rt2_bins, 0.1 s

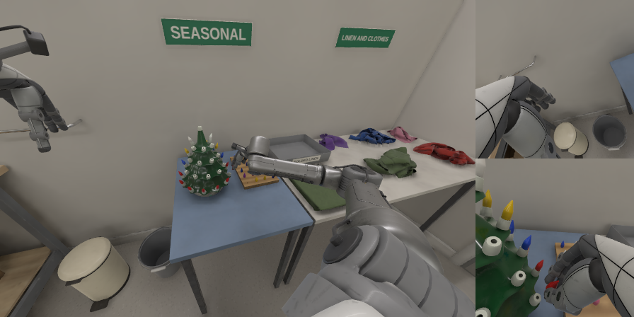R 652 -437 120, 31 33 -89, 74 -67 1, 4, tips 17 41 133, 25 62 135, 7 61 134, -11 47 60. L 628 72 443, 0 0 -100, -100 0 0, 104, tips 9 10 133, 25 -112 135, 6 -113 135, -11 -113 131. Base. Head -37 33. Camera 126 -56 591, 67 -51 -55, -61 -80 0

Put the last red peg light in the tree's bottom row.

0 128 128 128 128 128 128 255 128 128 128 128 128 128 128 128 128 128 128 128 128 128 128 128 128 128 0 128 128 128 128 128 128 128 128 128 128 128 128 128 128 128 128 128
